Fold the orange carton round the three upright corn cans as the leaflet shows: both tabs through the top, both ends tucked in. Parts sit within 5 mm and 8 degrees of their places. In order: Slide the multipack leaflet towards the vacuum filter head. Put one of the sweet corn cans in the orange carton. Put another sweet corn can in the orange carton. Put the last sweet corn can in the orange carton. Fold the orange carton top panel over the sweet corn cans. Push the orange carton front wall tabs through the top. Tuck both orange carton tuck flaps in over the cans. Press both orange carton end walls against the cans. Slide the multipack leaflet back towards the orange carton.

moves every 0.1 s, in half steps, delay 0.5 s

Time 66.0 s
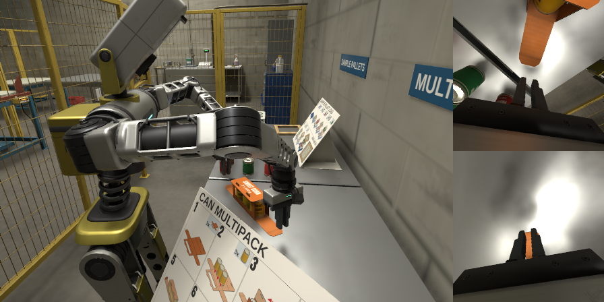C522 R544630411501600497411500454012e508538361 L501630502496600502409498459012e462544551

R500502500 L500502500
R502514502496496499500 L506514499504504503500
R503526505494492499500 L512528500507508505500
R503528505494494499500e504528515 L511530498
R501522504e502528502 L505522497
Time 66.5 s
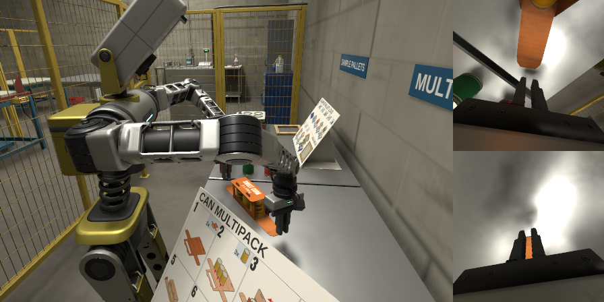C522 R544634411500600496412498453012e509541362 L501634502497600502407498463012e463546551

R499514504 L500512498
R498510502 L500508500
hold
hold
hold
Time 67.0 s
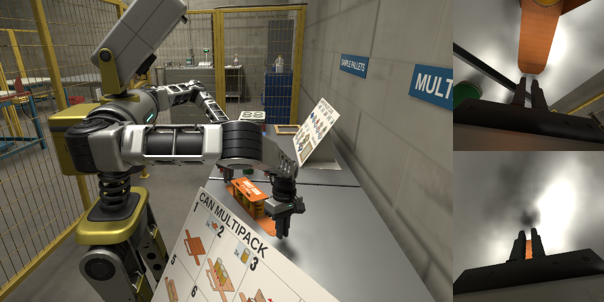C522 R544638412501600492413497450012e509544365 L503639502494600506406497466012e468548548

L500502498
R498502502 L503502496
R497502506 L503502492
R494502509 L504502490
R494502511 L504502490
R496500510502500500500 L504500490
R497498506506500491500 L503498492506502491500
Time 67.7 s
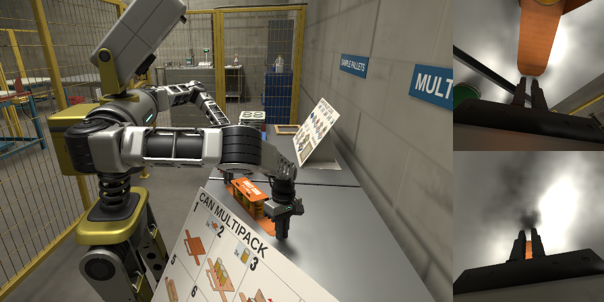C522 R544640412501600492413497450012e509547365 L503640502495600506406497466012e468549548

R497494504507500479500e497486471 L503494494511502480500
R497488504507500471500e495486467 L501488494516500474500
R497488506505500466500e495492469 L501486494521498473500
R497488508504504464500e497496481 L503488494525496474500
R497490508500510465500e500496500 L503490492528492478500
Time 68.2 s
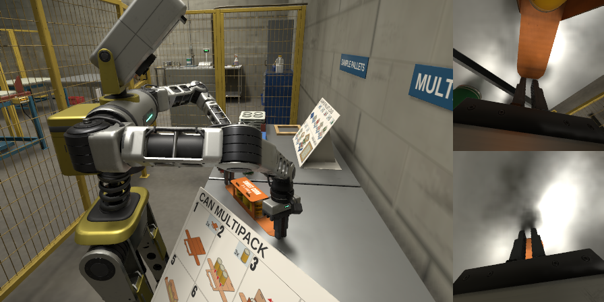C522 R544640413502600493413498451012e510547366 L504640500495600507406498466012e470549547

R495492505485518477500 L501494494527482496500
R495496503475524492500 L499496494522474514500
R495502505476520510500 L501500492506478525500
R494504509486512524500 L504502490490488527500
R494500513500504535500 L506498491474496520500
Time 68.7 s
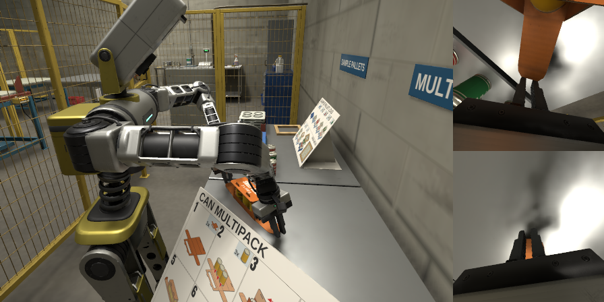C522 R543637413531595495415525453012e509544359 L504637500516595527409525466012e473549545

R496496512512500536500 L508496491466500513500
R495498515518496529500 L508496487466506507500
R495500517517492519500 L511498484473508502500
R493500521518492513500 L511500480478508496500
R493500519517494509500 L511500482483506493500
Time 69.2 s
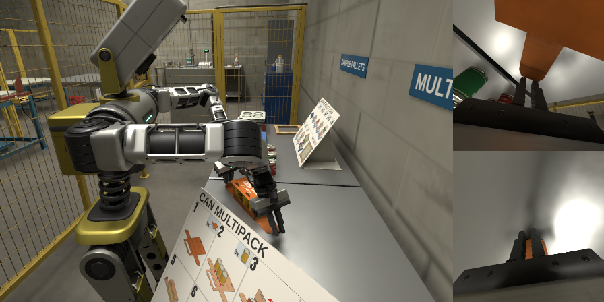C522 R543637413525593473408514463012e510546371 L504637499496593536412514455012e483551537

L506500489489502494500
R497500504504500503500
hold
hold
R502508498513500504500 L500506502489500494500
